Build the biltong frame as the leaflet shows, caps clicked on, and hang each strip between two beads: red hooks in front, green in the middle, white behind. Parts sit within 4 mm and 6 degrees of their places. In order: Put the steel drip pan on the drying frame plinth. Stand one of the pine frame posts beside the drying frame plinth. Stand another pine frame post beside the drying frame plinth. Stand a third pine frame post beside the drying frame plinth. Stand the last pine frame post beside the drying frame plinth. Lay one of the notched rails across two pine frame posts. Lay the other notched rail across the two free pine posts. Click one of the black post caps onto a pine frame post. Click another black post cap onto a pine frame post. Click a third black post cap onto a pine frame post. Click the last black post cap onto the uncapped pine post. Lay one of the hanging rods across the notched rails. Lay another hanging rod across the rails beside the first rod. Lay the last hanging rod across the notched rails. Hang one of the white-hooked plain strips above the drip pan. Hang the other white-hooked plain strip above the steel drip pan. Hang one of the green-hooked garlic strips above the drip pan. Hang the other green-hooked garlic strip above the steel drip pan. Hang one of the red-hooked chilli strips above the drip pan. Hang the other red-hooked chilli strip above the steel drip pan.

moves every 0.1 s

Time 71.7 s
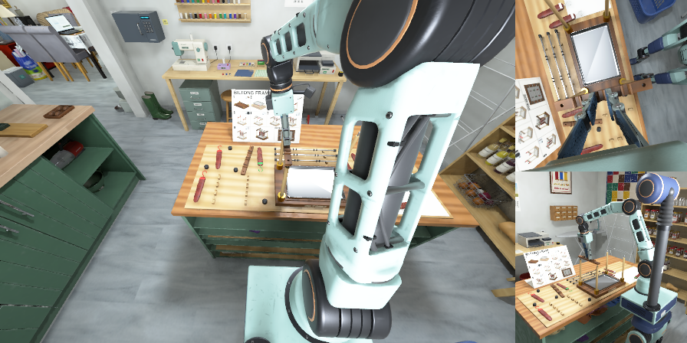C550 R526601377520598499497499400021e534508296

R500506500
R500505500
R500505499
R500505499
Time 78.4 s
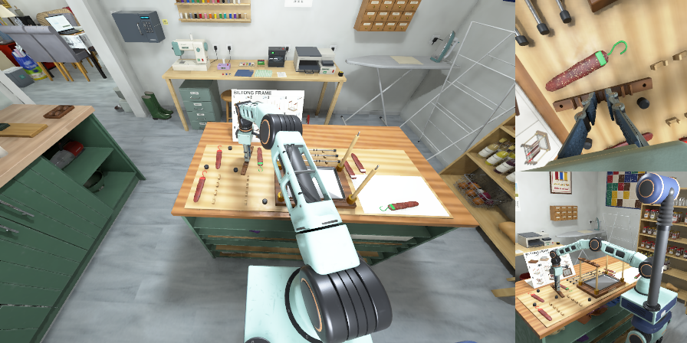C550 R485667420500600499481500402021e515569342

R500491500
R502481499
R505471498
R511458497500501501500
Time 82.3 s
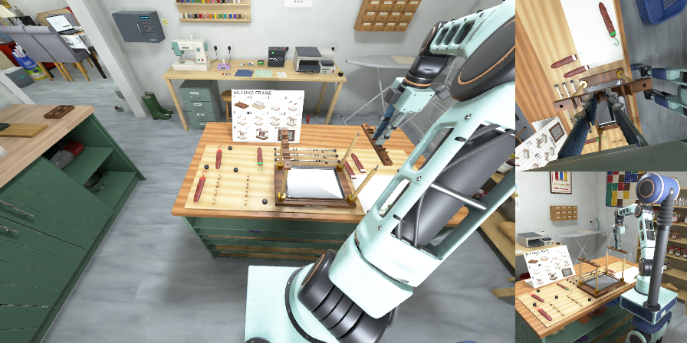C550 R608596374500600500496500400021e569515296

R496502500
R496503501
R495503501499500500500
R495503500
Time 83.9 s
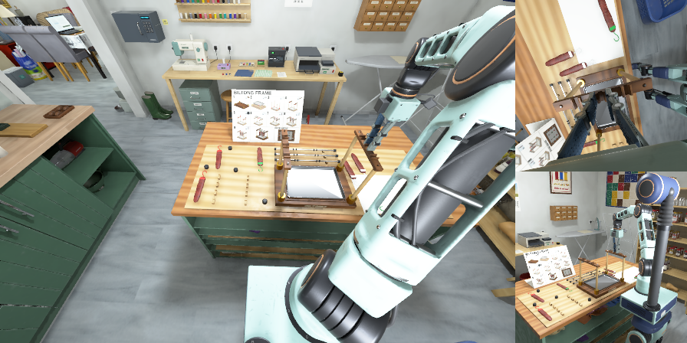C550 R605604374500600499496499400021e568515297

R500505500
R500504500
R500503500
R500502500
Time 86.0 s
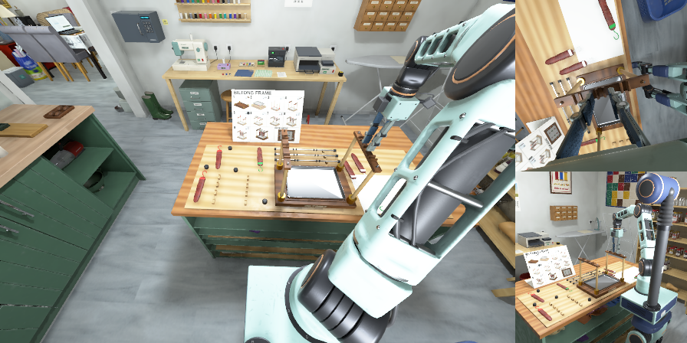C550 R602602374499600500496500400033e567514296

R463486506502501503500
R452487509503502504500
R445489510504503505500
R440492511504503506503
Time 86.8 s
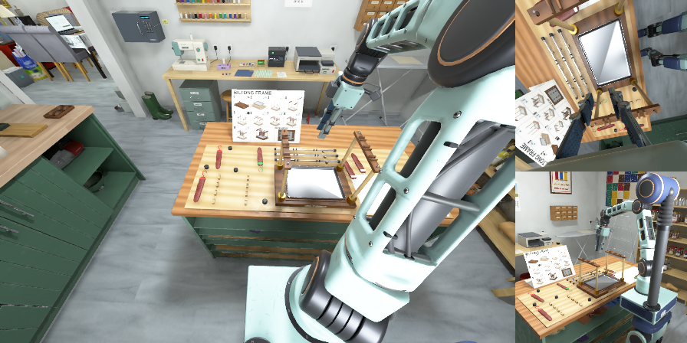C550 R556595383484598511488509401036e552507290

R439504512504504507500
R441508512503504507500
R441514512503503507500
R444519512502503506500
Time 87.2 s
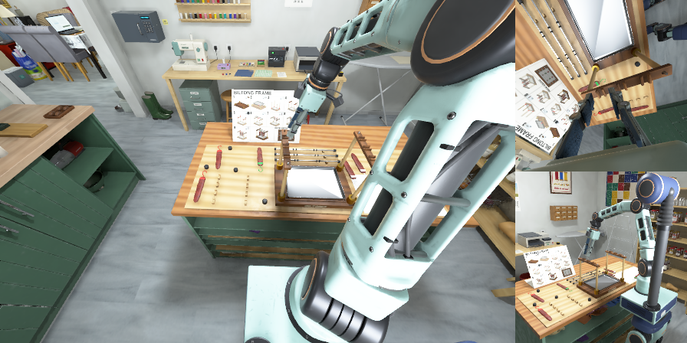C550 R529599388476595517481513403036e548507292

R447524512501504504500
R449530511500504503500
R452535510499503502500
R455539510498502501500
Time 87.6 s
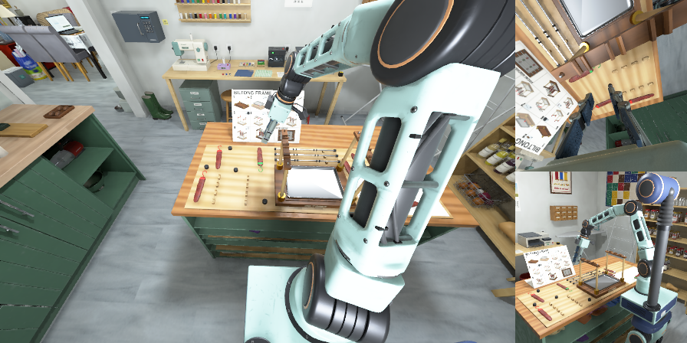C550 R506611392472594517475511404036e544511302

R458543509497502500500
R461546508497502498500e484524534
R463548508496502497500e480527535
R466550508496502497500
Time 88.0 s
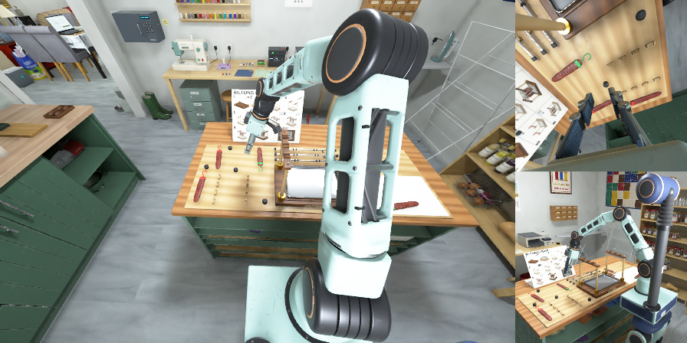C550 R488631396475596512473505404036e536521317

R469552508496501497500
R472551506497501497500
R477547505498501498500
R483538504499500498500
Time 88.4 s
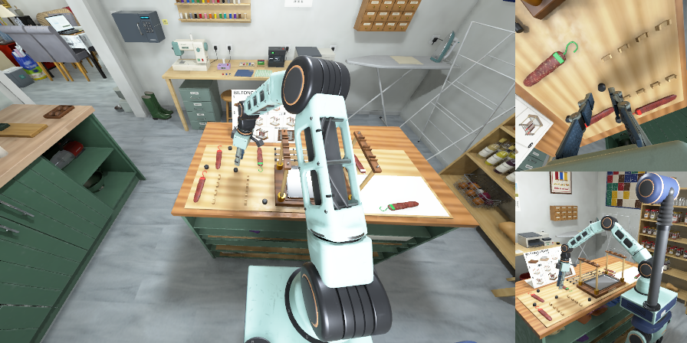C550 R475653398479598506471500404036e524536329

R491525503500500499500
R495515501500500500500
R499506501
hold
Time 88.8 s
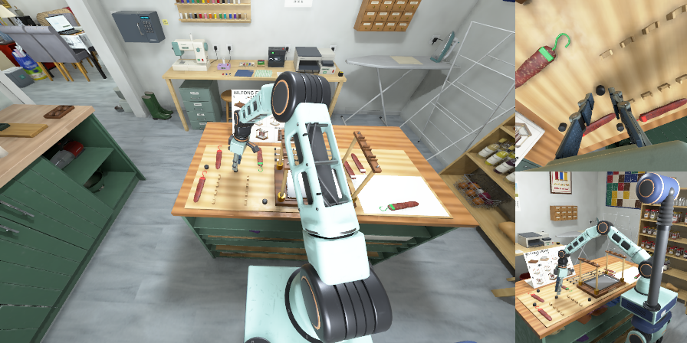C550 R472661399480598506472500404036e521542332

hold
hold
hold
R500503500
R500506500
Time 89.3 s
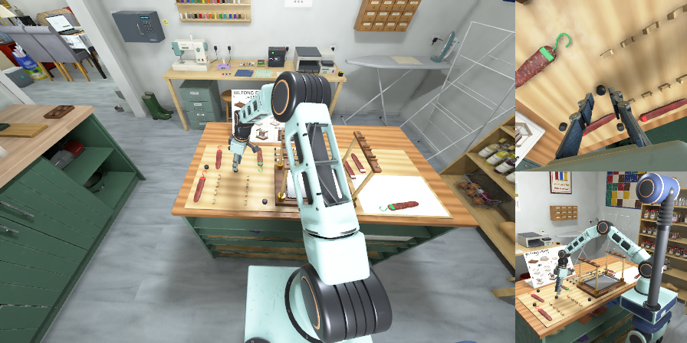C550 R472661399480598506472500404036e521542333

R499511501
R498514501
R498514501
R498512501
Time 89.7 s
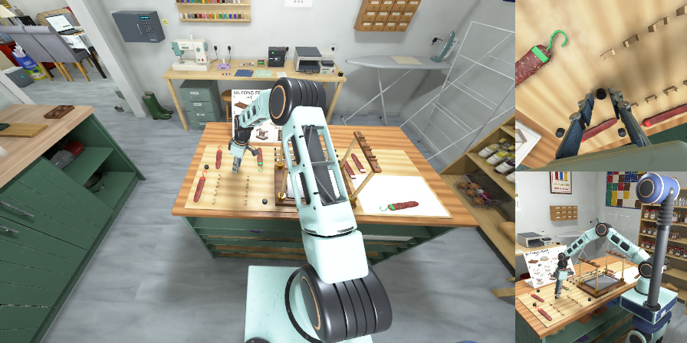C550 R472667400480598506472500404036e520545334

R499508501
R499505500
hold
R500500500
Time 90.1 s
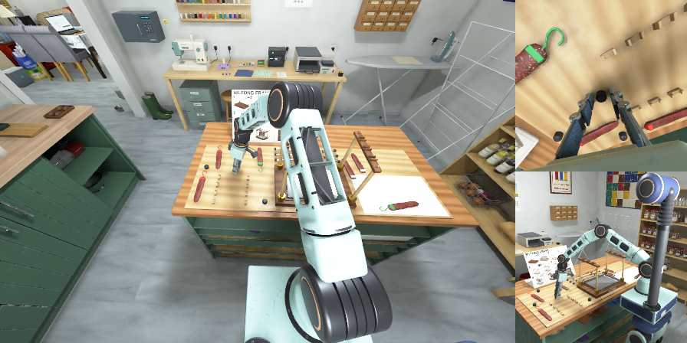C550 R471669400480598506472500404036e519547335

R500500500500501500464
R500500500
hold
hold
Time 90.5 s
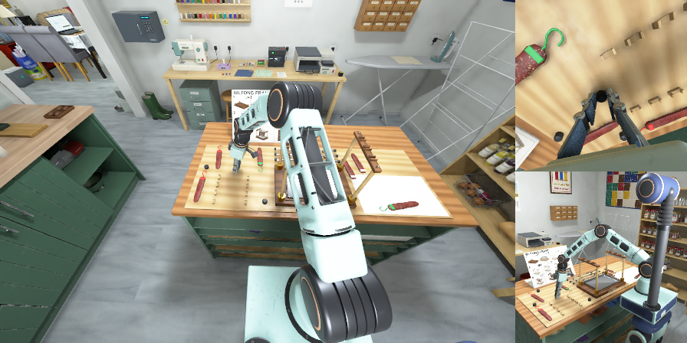C550 R471669400480598506471500404023e519547335

hold
hold
hold
hold
R501496500
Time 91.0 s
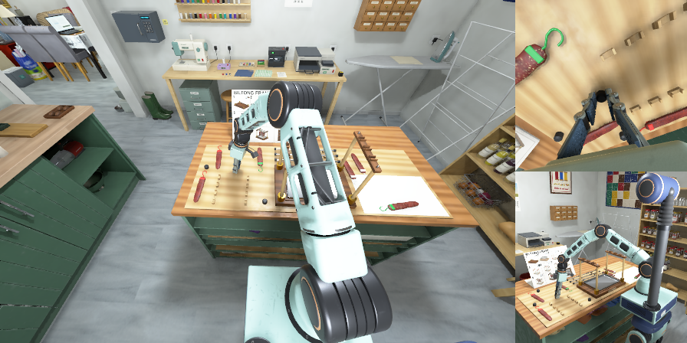C550 R471669400480598506471500404022e519547335

R502492501
R507485503e508493498
R514479506e514491497
R525471510
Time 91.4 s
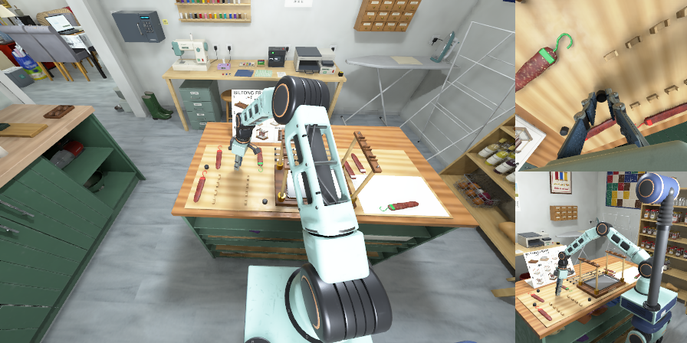C550 R474663401480598506471500404022e522543334

R532466514499500501500
R538463517498501502500
R542462518497502502500
R544461518496503502500
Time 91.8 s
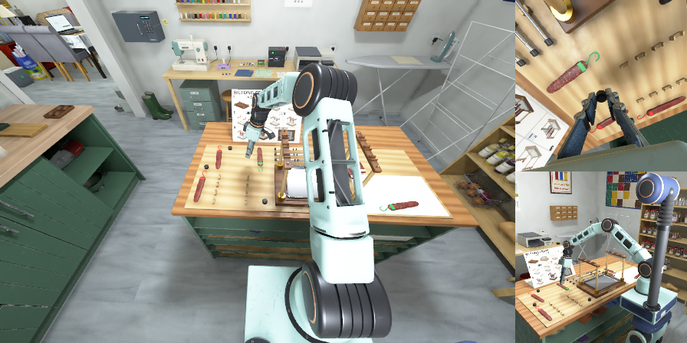C550 R491647408478597505469497405022e533538332

R543462516496503503500
R544462515495504504500
R545462512494505504500
R546463509493507504500
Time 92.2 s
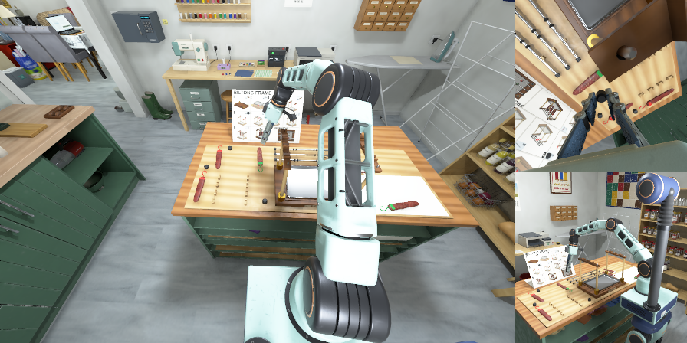C550 R510629415473596499464489407022e542539332

R548465505493508504500
R550468501493509504500
R553470497492511503500
R554473494492512502500
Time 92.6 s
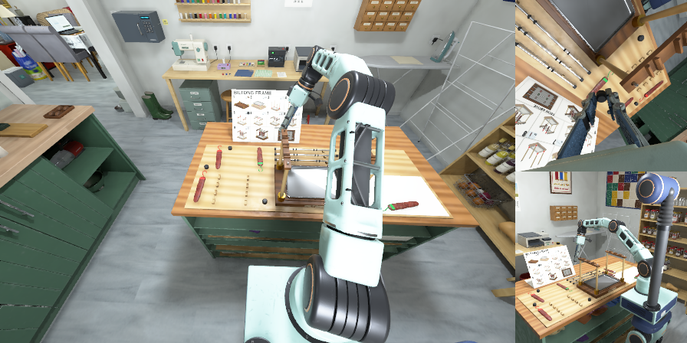C550 R532614416467594493452477415022e552543333

R555476491493513501500
R555480487494515499500e525501493
R556482485495516497500
R557484482497516496500
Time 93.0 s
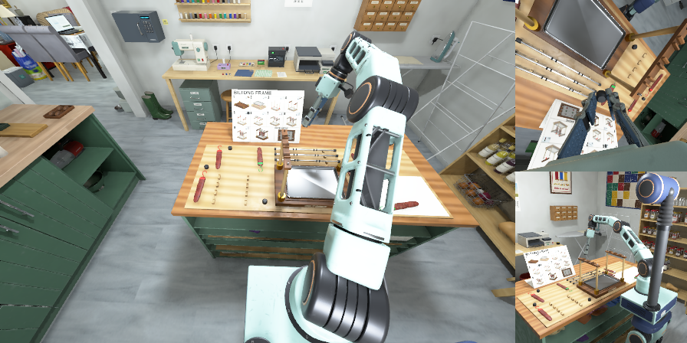C550 R557605411466594493435471430022e562544330

R555487481499516494500
R556489480501518492500
R557490479503519491500
R556493478505519490500
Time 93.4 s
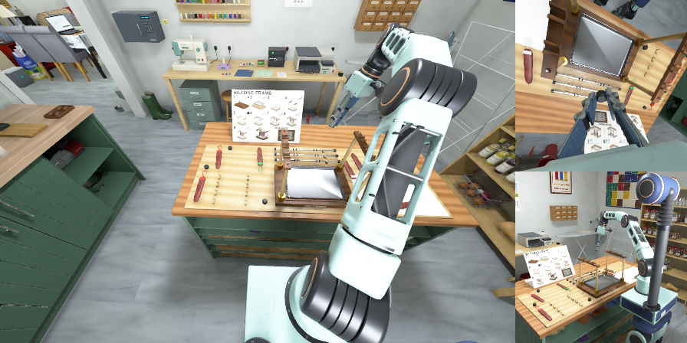C550 R582600402474597502416479450022e568532319

R554495477507519489500
R546496480507517490500
R537497484506514491500
R525499490504509494500
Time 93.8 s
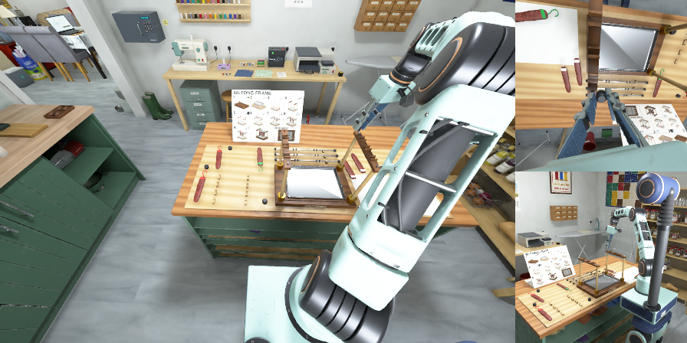C550 R603598394491598517404496472022e567520305

R514500494503505496500
R506500497
R501500499500501499500
hold
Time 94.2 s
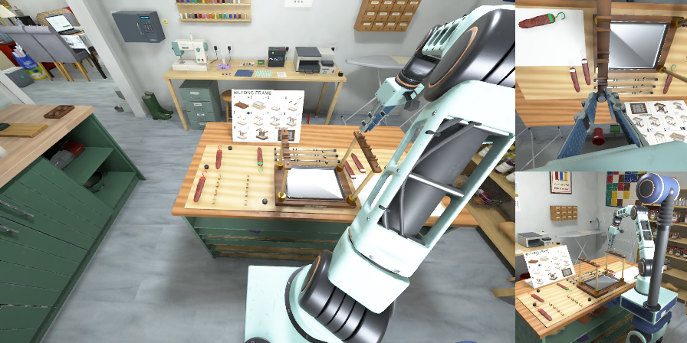C550 R606598392495598520403500477022e566518302

hold
R500500500
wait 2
R500500501
R500501502
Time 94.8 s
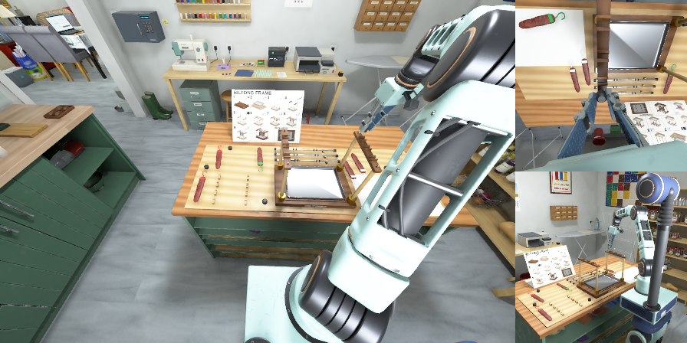C550 R606598392495598520403500477022e566518303

R499502503
R499503504
R499503505
R499503505e504503501
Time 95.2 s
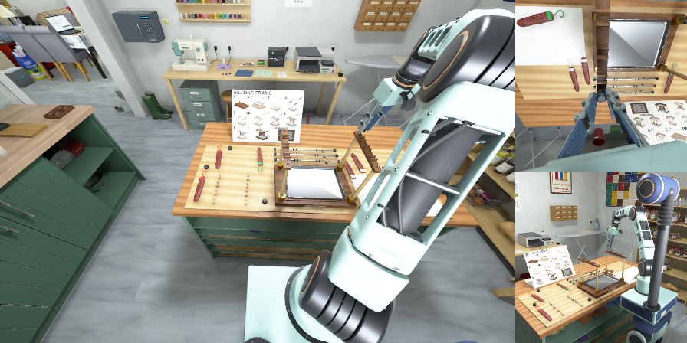C550 R606599394495598520403500477022e567519304

R499502505501500500500
R500502504
R499504503
R499505503
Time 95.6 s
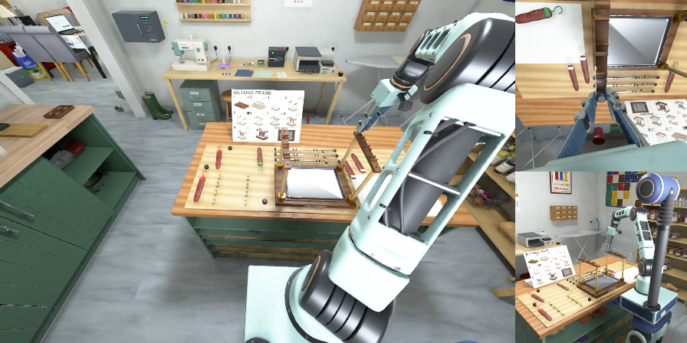C550 R606601396495598521403500477022e568520305

R500505501
R500505500
R500506500
R500506500
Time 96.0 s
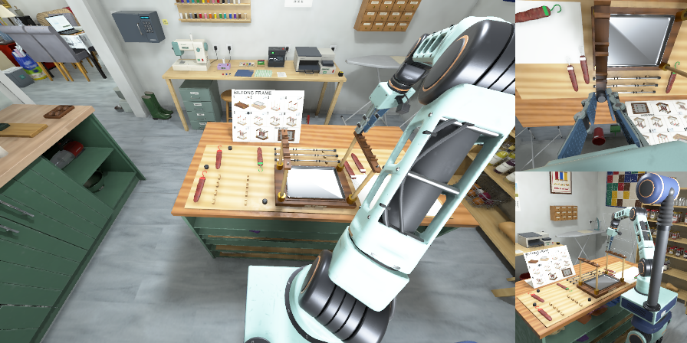C550 R606603396495598521403500477022e568520305

R500506500
R500505499
R500505499
R501506500
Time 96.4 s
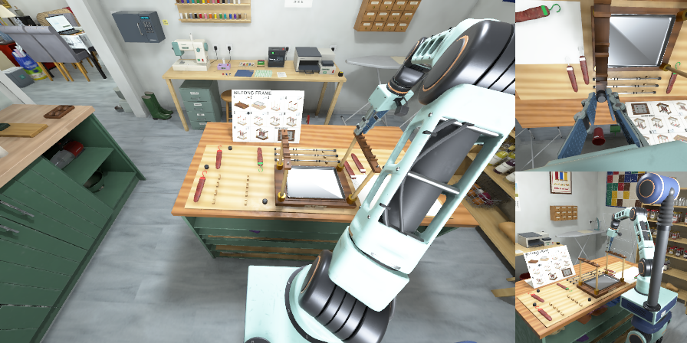C550 R606604396495598521403500477022e568520305

R501507501
R500501501
hold
hold
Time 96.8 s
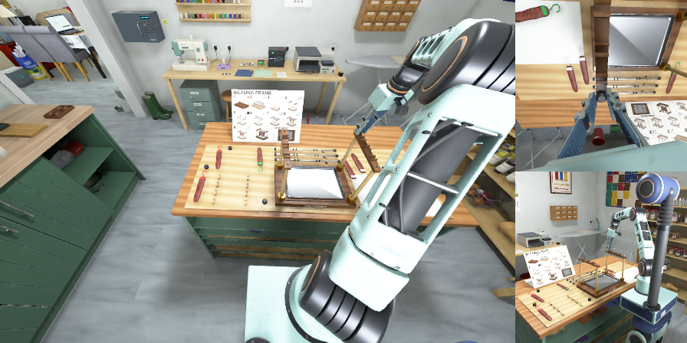C550 R605604396495598521403500477022e568520305

hold
R501501500
hold
R501501500500500500515
R501501500500500500513
